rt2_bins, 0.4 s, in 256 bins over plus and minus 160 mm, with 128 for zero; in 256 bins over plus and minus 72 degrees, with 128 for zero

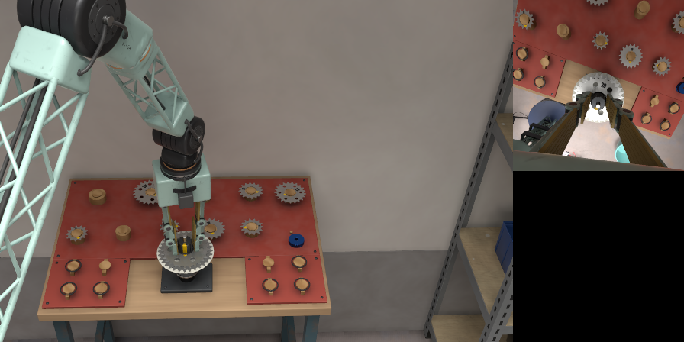R 629 -338 130, 0 0 -100, 21 -98 0, 39. Base. Camera -513 -428 1343, 76 -5 -65, -4 -100 3

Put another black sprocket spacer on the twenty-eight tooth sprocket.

0 128 128 128 128 128 128 176 128 128 128
